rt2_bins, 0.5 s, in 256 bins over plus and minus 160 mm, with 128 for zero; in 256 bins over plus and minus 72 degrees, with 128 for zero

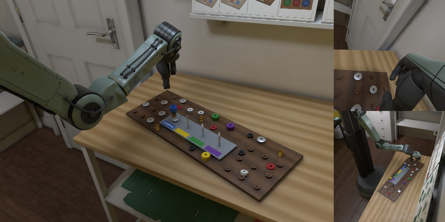R 667 214 916, 0 0 -100, 49 87 0, 22, tips 22 26 129, 23 81 130, 8 53 89, -13 48 80. Base. Camera 142 -632 1473, 43 70 -57, 80 -58 -12

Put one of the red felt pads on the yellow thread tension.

0 143 96 72 128 129 145 216 128 130 128 128 128 128 128 128 127 128 128 129 128 128 128
